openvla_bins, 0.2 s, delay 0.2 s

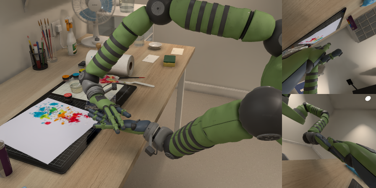R -96 142 972, 25 97 -5, 30 -12 -95, 28, tips 62 122 84, 27 158 117, 5 171 122. L -93 14 882, -51 -83 -23, 73 -28 -62, 29, tips 64 -122 85, 26 -159 116, 3 -172 122. Camera 646, 1 -87 -50

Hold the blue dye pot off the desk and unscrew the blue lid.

128 126 126 127 129 128 53 128 128 128 128 128 128 128 129 127 129 128 128 128 128 128 62 129 129 127 128 126 127 128 125 125
